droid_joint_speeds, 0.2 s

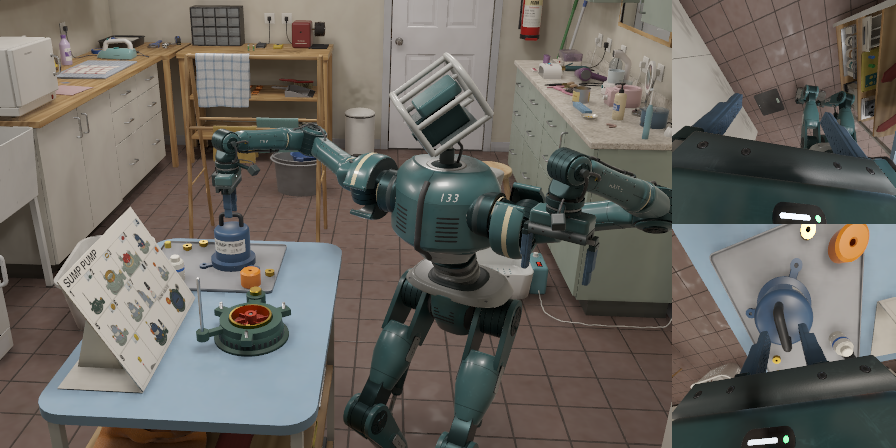R joints 71 117 -61 103 -79 100 50, 218 -589 172, -1 0 -100, 88 48 -1, 40. L joints 168 70 -135 102 119 -115 29, 331 402 318, 0 0 -100, 0 -100 0, 110. Torso joints 323. Base. Camera 1560 784 924, -74 -55 -39, -59 80 0

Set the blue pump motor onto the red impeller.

[0.05, 0.03, -0.26, 0.08, -0.06, -0.21, 0.00, 0.64, 0.00, 0.00, 0.00, 0.00, 0.00, 0.00, 0.00, 0.00, 0.000, 0.000, 0.000, 0.00]
